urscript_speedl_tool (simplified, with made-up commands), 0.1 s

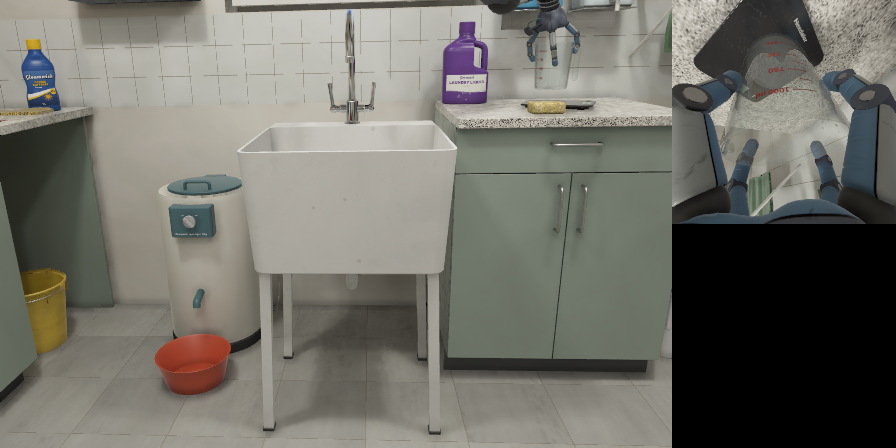R 712 22 1877, 30 91 30, 27 -38 88, 118, tips 0 -69 147, 66 -2 147, 1 65 147, -60 -2 147. Base. Camera 1097, -1 30 95, 100 2 0

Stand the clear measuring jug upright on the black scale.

speedl(in_tool([0.000, 0.000, 0.000, 0.00, 0.00, 0.00]), a=5)
rq_move(80)
set_thumb([0.000, 0.000, 0.000])
set_index([0.000, 0.000, 0.000])
set_middle([0.000, 0.000, 0.000])
set_ring([0.000, 0.000, 0.000])
set_base([-0.003, 0.003, 0.00])
